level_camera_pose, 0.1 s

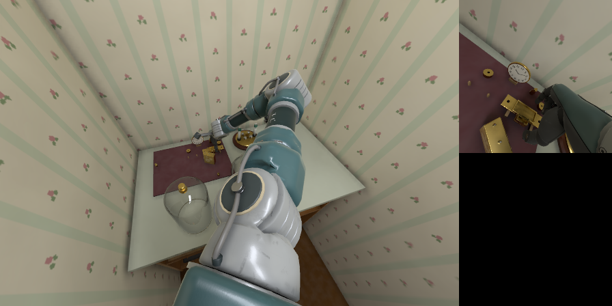R -86 631 608, 1 100 -1, -30 1 95, 41, tips 15 8 125, 15 85 125, 6 43 74, -10 40 66, -21 39 59. Base. Head -73 49. Camera 697, 0 75 66, 100 0 0
R478658402501600499470501595041t500500500i500500500m500500500r500500500l500500500 B500500500 E500500

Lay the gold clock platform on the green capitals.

R476658403501600500470501595041m500500499
